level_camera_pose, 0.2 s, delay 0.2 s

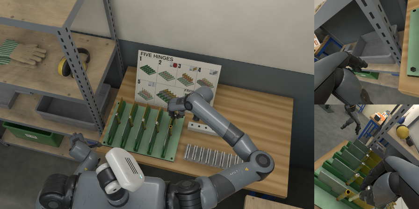R 46 1334 714, 0 100 0, -96 0 27, 0, tips 16 37 123, 24 53 125, 6 54 125, -14 43 57. L -409 1480 626, 0 100 0, 48 0 -88, 96, tips 17 13 122, 29 -106 123, 6 -107 125, -18 -107 121. Base. Camera 1537, -3 86 50, 100 3 0
R511834428500600500404500527000t500500500i500500500m500500500r500500500 L398870407500600500548500412096t500500500i500500500m500500500r500500500 B500500500

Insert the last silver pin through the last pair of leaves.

R506835426498600504404497527000t500506498i500497499m500495498r500500501
